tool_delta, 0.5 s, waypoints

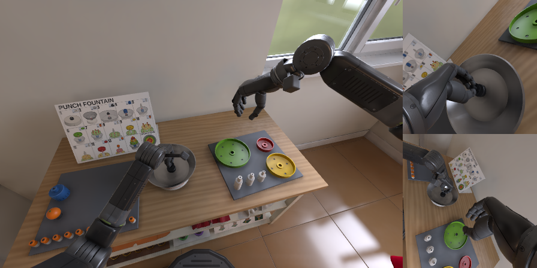R 140 326 401, -1 100 0, -87 0 50, 23, tips 15 28 124, 21 65 125, 4 66 125, -12 66 121, -27 68 109. L -141 604 406, 0 100 0, -1 0 -100, 5, tips 16 -37 124, 24 -58 125, 6 -56 125, -10 -43 56, -22 -42 51. Base. Head 0 46. Camera 1459, 0 72 69, 100 0 0

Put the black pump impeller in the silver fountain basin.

R500500500500500500501i500500501m500500500r500500500l500500500 L500501513500500500495t500487495i498508497m500504498r500500500l500500500 B500500500
